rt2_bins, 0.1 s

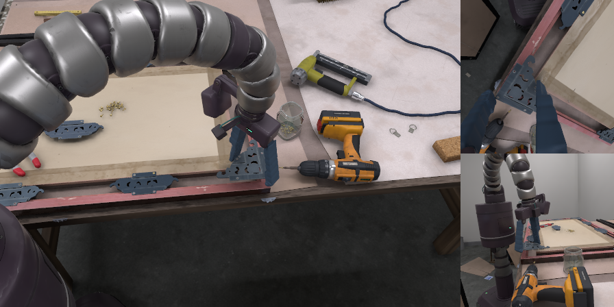R 619 -159 877, 0 15 -99, 1 99 15, 101. Camera 82 -525 1697, 51 37 -78, 62 -79 3

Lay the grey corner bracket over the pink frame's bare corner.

0 128 128 126 128 128 128 57
